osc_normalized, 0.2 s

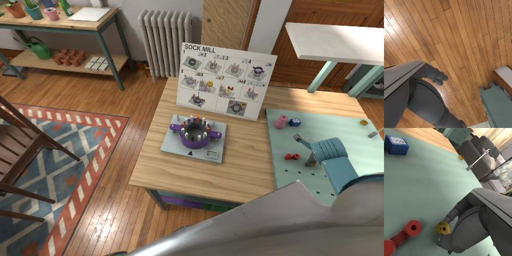R 199 -572 813, 0 0 -100, 1 -100 0, 12, tips 15 26 124, 16 62 125, 6 44 66. L -259 381 640, -95 20 -25, -27 -9 96, 96, tips 15 12 123, 21 -106 124, 4 -106 125. Base. Head -21 54. Camera 113 -26 1427, 55 -21 -81, -36 -93 0

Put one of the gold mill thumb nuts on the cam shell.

[0.035, 0.046, 0.149, 0.000, 0.000, 0.021, 1.00, 0.000, 0.000, 0.000, 0.000, 0.000, 0.000, 0.000, 0.000, -0.010, 0.000, 0.000, 0.000, 0.000, 0.000, 0.000, -1.00, 0.000, 0.000, 0.000, 0.000, 0.000, 0.000, 0.000, 0.000, 0.000, 0.000, 0.000, 0.000, 0.000, 0.000]
